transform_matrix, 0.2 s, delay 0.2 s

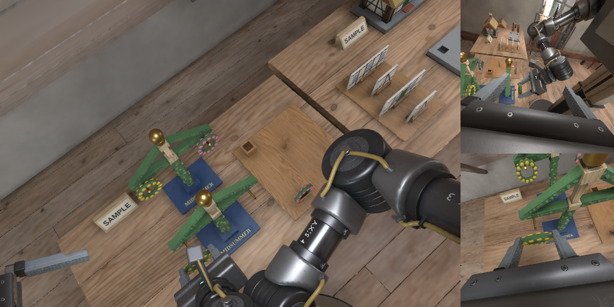R 410 66 949, 63 9 -77, 14 -99 0, 59. L 400 184 1164, -17 -90 -40, -98 15 9, 110. Base. Camera 276 -25 1594, 42 -11 -90, -51 -85 -13
right matrix: 0.763 0.138 0.631 0.410 0.104 -0.990 0.091 0.066 0.638 -0.004 -0.770 0.949; gripper: 0.059
left matrix: 0.024 -0.984 -0.175 0.400 -0.414 0.149 -0.898 0.184 0.910 0.094 -0.404 1.164; gripper: 0.110
base: 0.000 0.000 0.000

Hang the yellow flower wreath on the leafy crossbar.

right matrix: 0.761 0.140 0.633 0.415 0.104 -0.990 0.095 0.066 0.640 -0.006 -0.768 0.948; gripper: 0.054
left matrix: 0.025 -0.984 -0.175 0.401 -0.415 0.149 -0.898 0.184 0.910 0.094 -0.405 1.163
